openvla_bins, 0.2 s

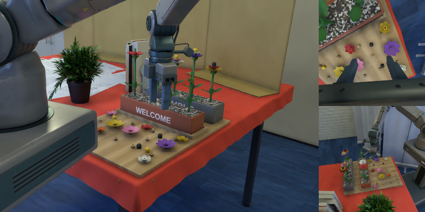R -1 -13 941, -4 94 35, 48 32 -81, 62. Base. Camera 442, 4 -94 -34

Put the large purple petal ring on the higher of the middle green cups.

138 165 112 128 128 128 144 128 128 128
